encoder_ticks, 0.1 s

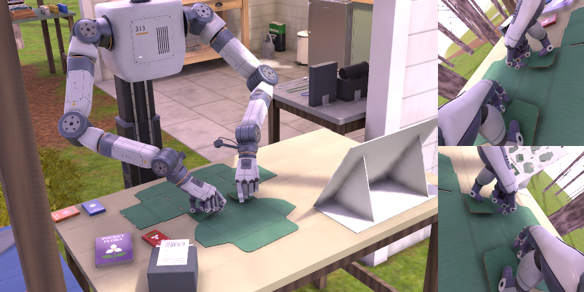R joints 36 26 -59 74 51 -36 -10, 583 -70 8, 7 7 -100, 69 71 10, 25, tips 17 19 106, 16 75 107, 6 44 74, -10 40 66, -22 39 60. L joints 40 29 -71 79 37 -33 18, 574 68 8, 7 -6 -100, -78 61 -10, 25, tips 17 -19 107, 16 -74 107, 6 -43 75, -10 -40 66, -21 -39 60. Torso joints 819. Base. Camera 1866 -770 880, -79 46 -40, 52 85 -5
2456,2340,1372,2892,2630,1637,1936,25,17,19,106,16,75,107,6,44,74,-10,40,66,-22,39,60,2505,2379,1240,2948,2466,1672,2257,25,17,-19,107,16,-74,107,6,-43,75,-10,-40,66,-21,-39,60,819,0,0,2048

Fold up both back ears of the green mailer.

2477,2408,1377,2969,2679,1605,1930,26,17,19,107,16,75,107,6,43,74,-10,40,66,-21,39,60,2530,2453,1244,3035,2522,1648,2236,25,17,-18,107,16,-74,107,6,-43,75,-10,-40,65,-21,-39,60,819,0,0,2048
